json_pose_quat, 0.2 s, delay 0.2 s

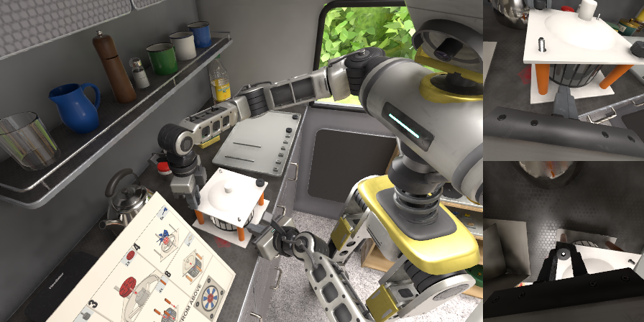R 521 -159 968, 0 0 -100, -27 -96 0, 24. L 379 -91 880, 48 -72 -50, -83 -55 -1, 0. Base. Camera 441 306 1491, -10 -74 -66, -98 20 -8
{"right": {"position": [0.521, -0.159, 0.968], "rotation": [0.001, 0.991, -0.137, 0.003], "gripper": 0.024}, "left": {"position": [0.379, -0.091, 0.880], "rotation": [0.233, 0.763, -0.412, 0.440], "gripper": 0.000}, "base": [0.000, 0.000, 0.000]}

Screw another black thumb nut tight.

{"right": {"position": [0.521, -0.158, 0.967], "rotation": [0.000, 0.979, -0.203, -0.001], "gripper": 0.000}, "left": {"position": [0.379, -0.088, 0.868], "rotation": [0.226, 0.772, -0.413, 0.428]}}
